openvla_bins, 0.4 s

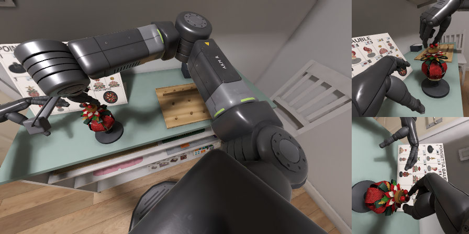R -289 -55 400, 7 20 98, -95 -28 13, 12, tips 15 28 124, 15 66 126, 7 44 73, -10 40 65, -22 40 58. L -435 5 425, 61 41 68, -44 89 -14, 96, tips 15 12 123, 21 -106 124, 4 -106 125, -13 -107 122, -28 -104 102. Base. Head -43 49. Camera 1305, 7 -59 -80

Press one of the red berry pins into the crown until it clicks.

130 124 122 128 128 128 32 128 128 128 128 128 128 128 128 128 128 128 128 128 128 129 128 128 128 128 128 128 255 128 128 128 128 128 128 128 128 128 128 128 128 128 128 128 128 128 128 128 128
